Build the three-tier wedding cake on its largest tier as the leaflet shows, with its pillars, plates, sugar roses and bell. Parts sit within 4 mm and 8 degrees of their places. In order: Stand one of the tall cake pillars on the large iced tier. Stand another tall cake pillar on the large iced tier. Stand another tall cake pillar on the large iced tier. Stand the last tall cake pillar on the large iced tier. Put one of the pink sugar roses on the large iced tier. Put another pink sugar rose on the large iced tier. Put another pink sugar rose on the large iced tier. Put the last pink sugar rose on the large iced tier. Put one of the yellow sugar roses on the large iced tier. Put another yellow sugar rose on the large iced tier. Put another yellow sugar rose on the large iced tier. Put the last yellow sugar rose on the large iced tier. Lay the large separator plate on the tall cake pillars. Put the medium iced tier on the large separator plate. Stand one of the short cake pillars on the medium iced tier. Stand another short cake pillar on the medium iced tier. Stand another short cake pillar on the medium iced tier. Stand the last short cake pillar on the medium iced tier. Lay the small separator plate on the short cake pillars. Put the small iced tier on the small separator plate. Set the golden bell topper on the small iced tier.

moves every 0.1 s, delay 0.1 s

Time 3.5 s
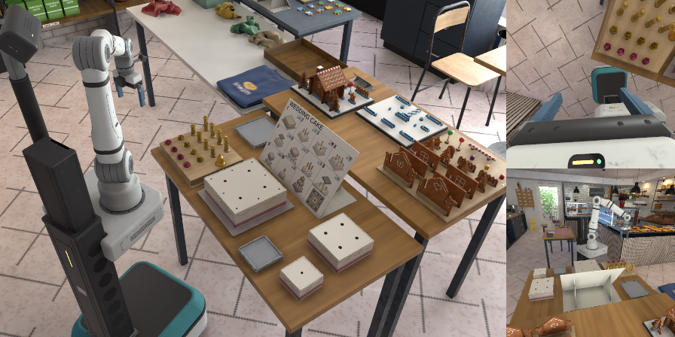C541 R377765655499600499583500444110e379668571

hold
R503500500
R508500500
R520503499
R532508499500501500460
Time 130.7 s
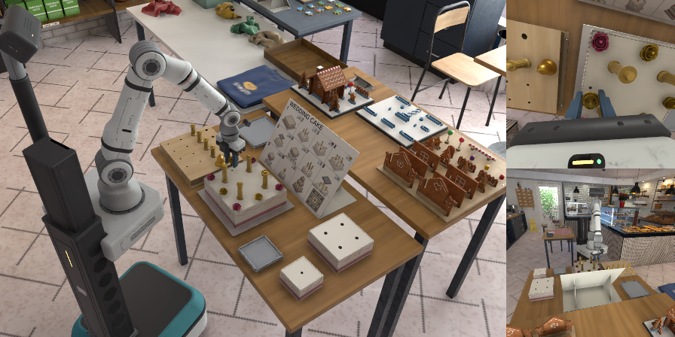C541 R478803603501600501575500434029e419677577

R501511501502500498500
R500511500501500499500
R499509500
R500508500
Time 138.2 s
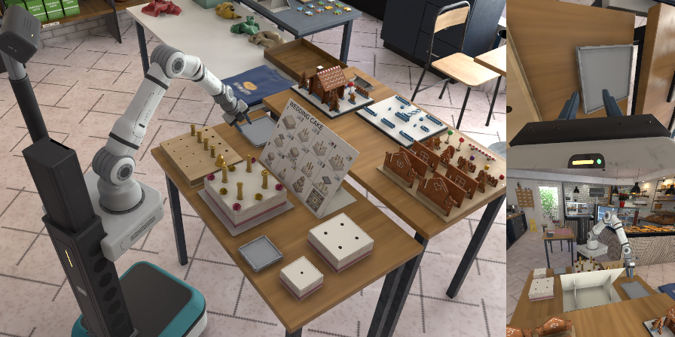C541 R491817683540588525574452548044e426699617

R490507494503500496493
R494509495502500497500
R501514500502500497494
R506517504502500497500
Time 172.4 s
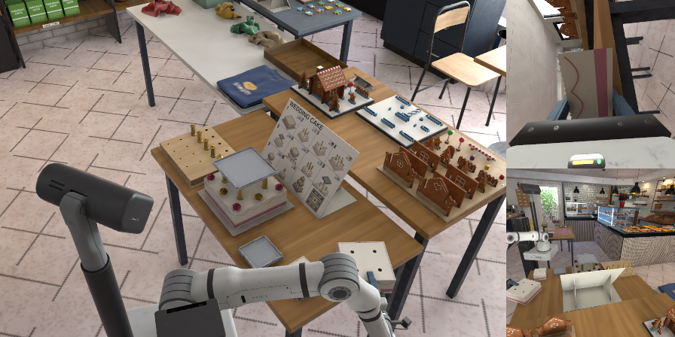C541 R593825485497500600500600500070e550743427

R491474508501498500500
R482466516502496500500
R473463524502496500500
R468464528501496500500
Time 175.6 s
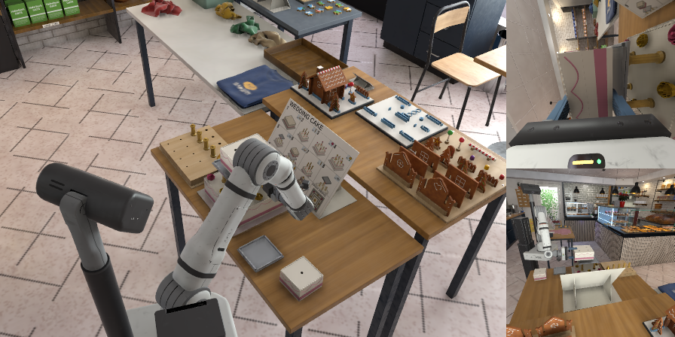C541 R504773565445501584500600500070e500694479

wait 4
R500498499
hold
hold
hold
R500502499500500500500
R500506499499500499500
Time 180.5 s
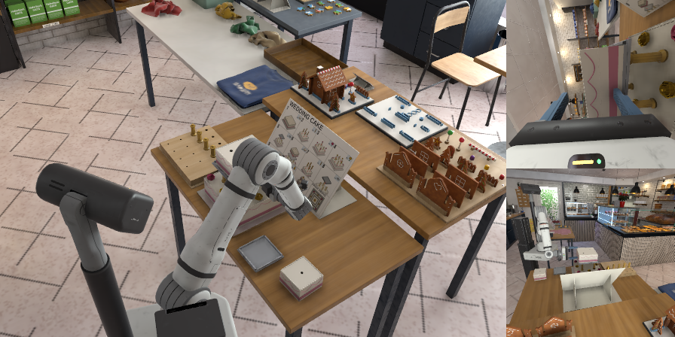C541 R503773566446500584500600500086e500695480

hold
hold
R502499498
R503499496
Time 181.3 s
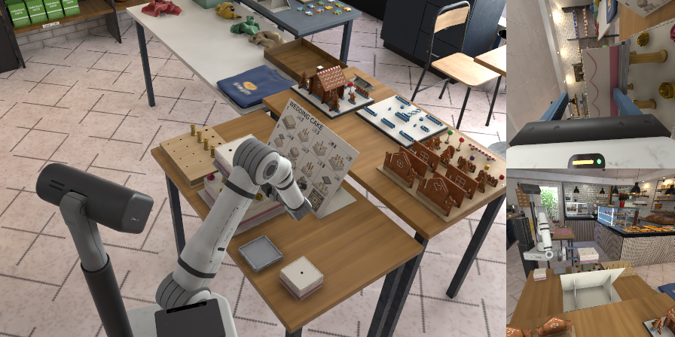C541 R503773566446500584500600500086e500695480

hold
hold
R503500495
R506500490499500499500
R510501484495500496500
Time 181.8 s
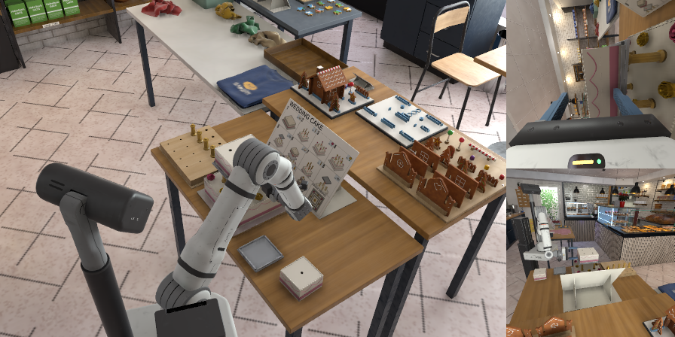C541 R503773565446500584500600500086e501695479

R512502481490500494460
R512501478487500491460
R510499479485500490460
R504496484484500490463
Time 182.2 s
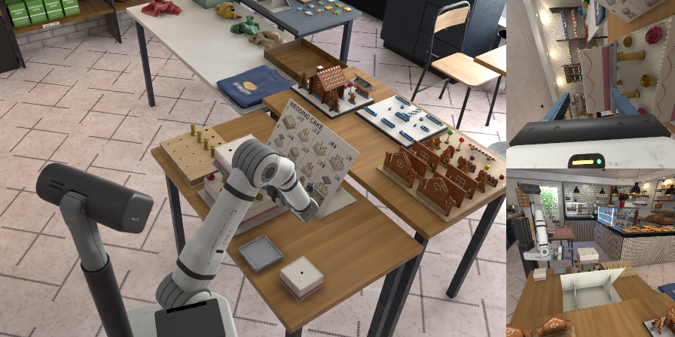C541 R508774557446514583508599488075e499690472

R499494491485499490500
R496495497485499490500
R495496501485500490500
R493496503485500490500
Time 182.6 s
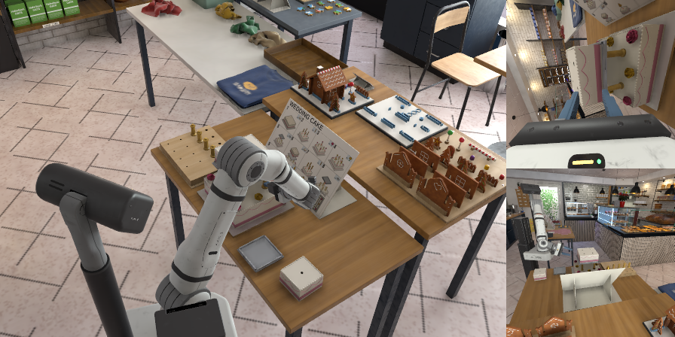C541 R508772553449540577521592467039e490682464

R490494505484500489500
R486492509484500488500
R482490513484500489500
R479488517484500489500
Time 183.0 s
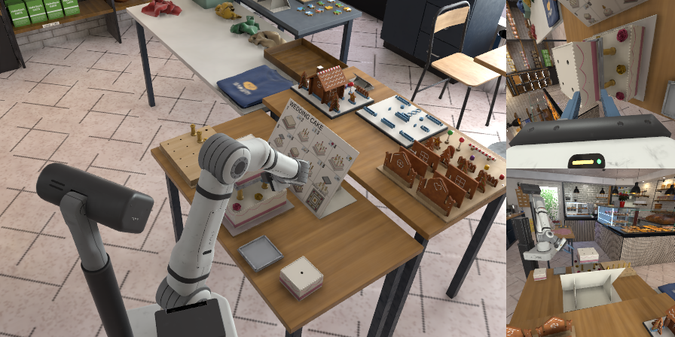C541 R504770555457563565534578447038e480677461

R477486519484500489500
R475485519484500489500
R475485519484500489500
R476485519484500489500
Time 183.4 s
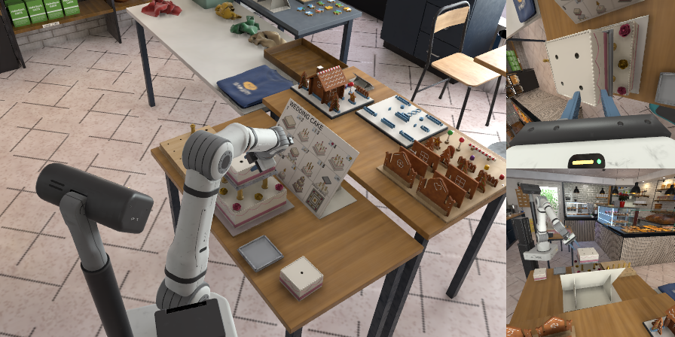C541 R494765562469582547545557431038e471675462

R476485519484501489500
R477485518483501489500
R478486517483500489500
R483489513484500490500
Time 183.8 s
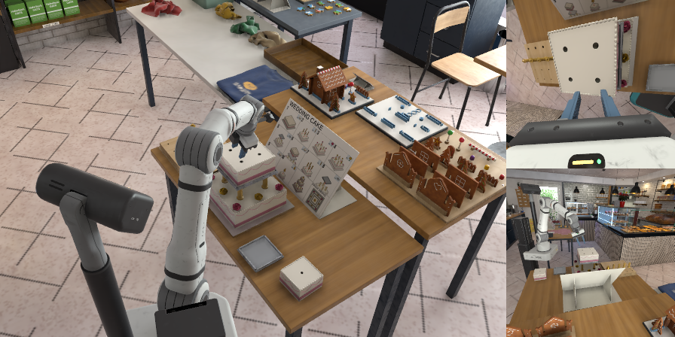C541 R484758570483595525552530420038e466677470

R487492509486500490500
R489493508489500492500
R488494509492500495500
R489496508495500498500
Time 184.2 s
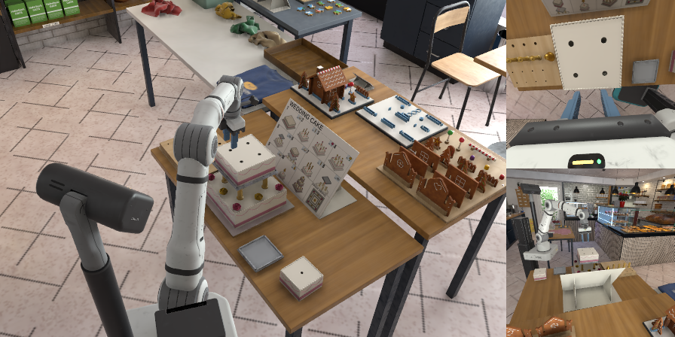C541 R478754575497600505555506416038e463682481

R492499506498500499500
R495500503499500499500
hold
hold
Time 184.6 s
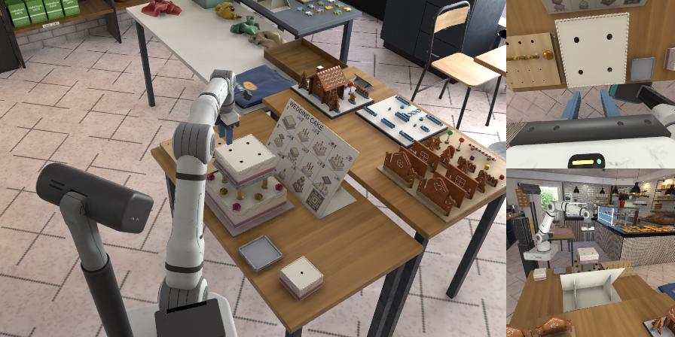C541 R474754577500600500555500416038e461685486

hold
hold
hold
R499500500 B502500499
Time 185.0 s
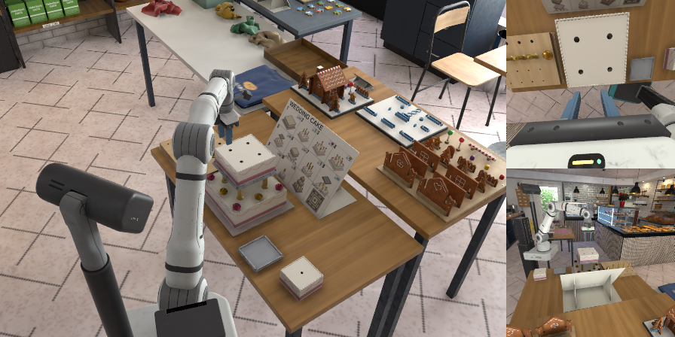C541 R474754577500600500555500416038e461685486

B506500499
B513500499
B520500500
B527500500
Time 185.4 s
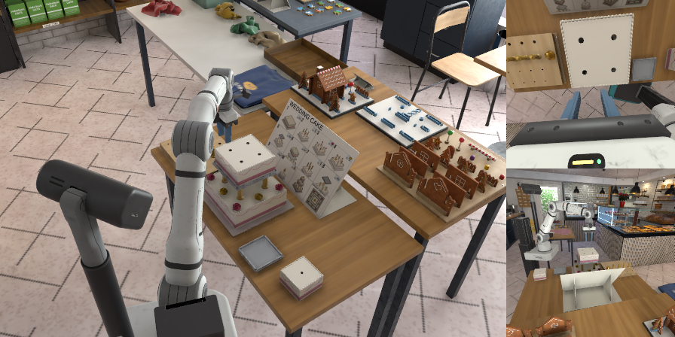C541 R473753581500600500555500416038e460685488

B533500500
B538500500
B542500500
B546500500
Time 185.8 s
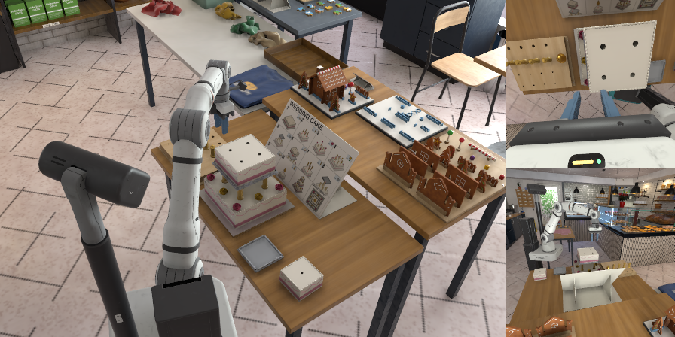C541 R470754595500600500554500416038e457685501

B549500501
B551500501
B551500501
B550500501
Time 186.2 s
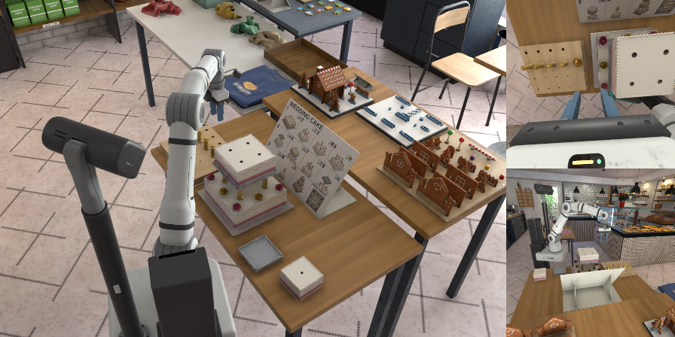C541 R465754615500600500554500416038e452685521

B549500501
B546500501
B542500501
B537500501
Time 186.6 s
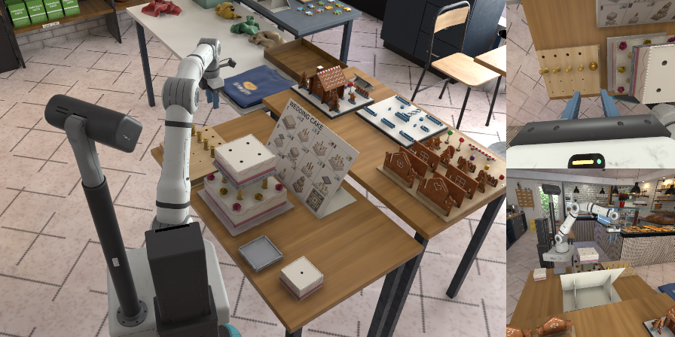C541 R460754634500600500554500416038e447685540

B531500501
B525500501
B519500501
B511500501
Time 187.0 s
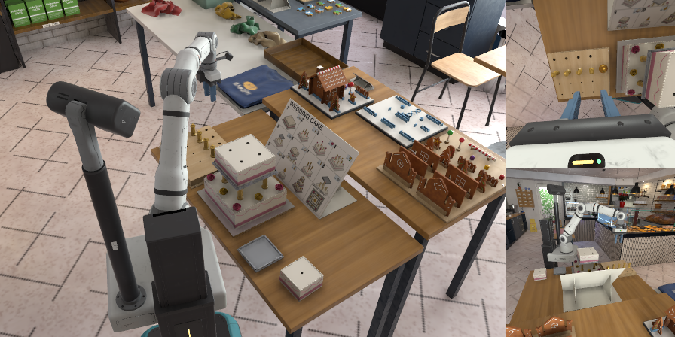C541 R457754646500600500554500416038e444685553

hold
hold
hold
hold
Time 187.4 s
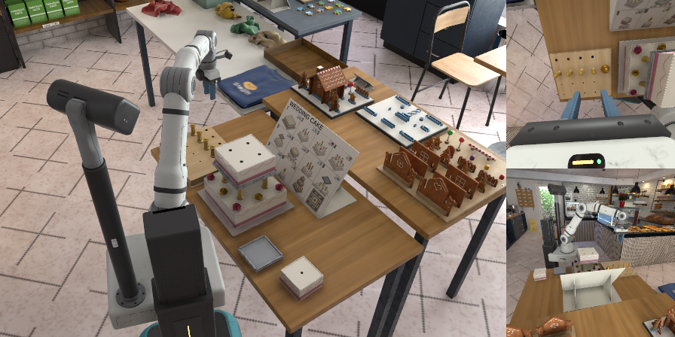C541 R456754647500600500554500416038e443685556

hold
hold
R500503499 B500500500
R500508499
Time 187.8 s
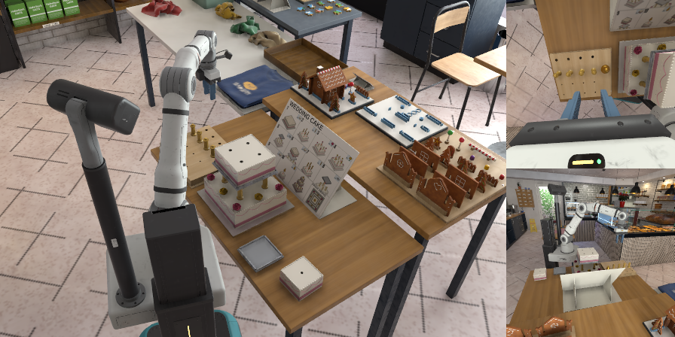C541 R456754647500600500554500416038e443685556

R500518499
R501529498
R501540498
R501546498
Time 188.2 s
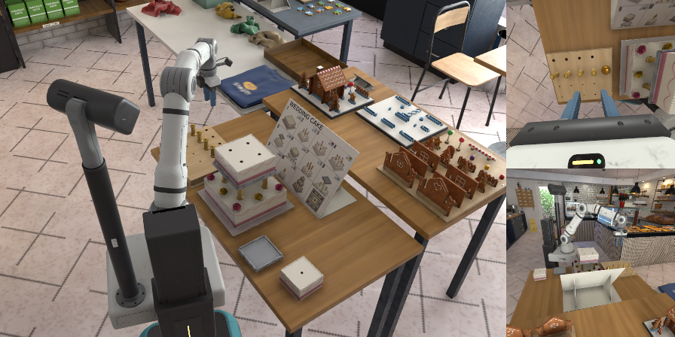C541 R456763647500600500554500416038e443686556

R500549497
R500549497
R501548497
R501549497
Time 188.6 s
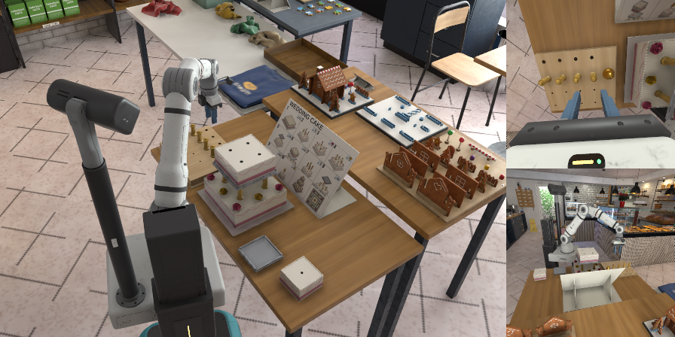C541 R456783646500600500554500416038e444688560

R501547497
R500544497
R500535499
R500526500
